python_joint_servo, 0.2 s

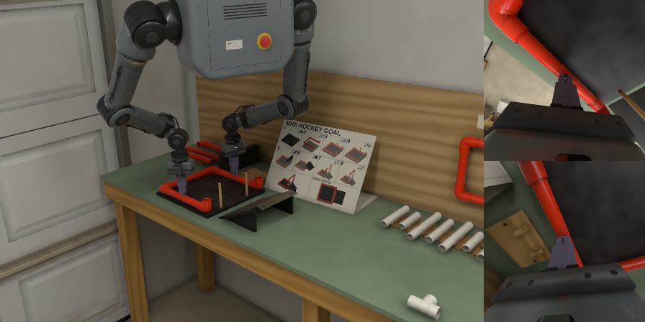R joints 10 8 -15 66 -33 -71 40, 441 -191 65, 0 0 -100, -9 100 0, 2. L joints 33 18 -76 70 -58 -45 -96, 359 73 66, 0 0 -100, -61 -79 0, 2. Torso joints 768. Base. Camera -1390 665 873, 84 -41 -36, -45 -89 -4
right.servo_j([0.174, 0.140, -0.260, 1.157, -0.581, -1.244, 0.700])
right.gripper.move(0.002)
left.servo_j([0.582, 0.306, -1.324, 1.223, -1.010, -0.791, -1.679])
left.gripper.move(0.002)
torso.move(0.768)
base.move(0.000, 0.000, 0.000)

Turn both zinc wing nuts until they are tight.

right.servo_j([0.175, 0.140, -0.261, 1.157, -0.581, -1.244, 0.699])
right.gripper.move(0.041)
left.servo_j([0.579, 0.313, -1.327, 1.235, -0.997, -0.791, -1.682])
left.gripper.move(0.041)
